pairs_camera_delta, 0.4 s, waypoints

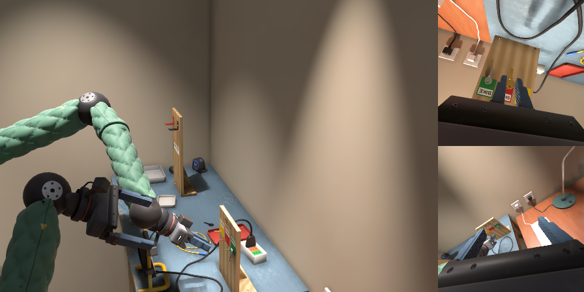R -155 162 951, 84 33 43, 15 62 -77, 110. L -42 287 1303, 77 50 40, -30 -27 92, 19. Base. Camera 863, 1 -94 -34

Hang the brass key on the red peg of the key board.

R: position x=+0 y=+0 z=+0 | L: position x=+2 y=+4 z=+2 rotation rx=+1.8 ry=+1.3 rz=+0.8 grip=-4 | base forward=+0 left=+0 turn_left=+0.0
